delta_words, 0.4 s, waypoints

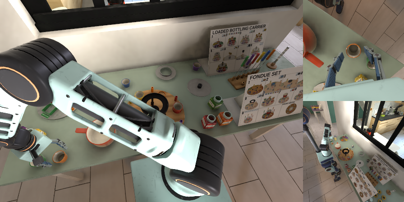R -447 686 163, 1 100 1, -51 1 -86, 78. Base. Camera 750, 0 83 56, 100 0 0

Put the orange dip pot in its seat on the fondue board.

R down 19 B500500500
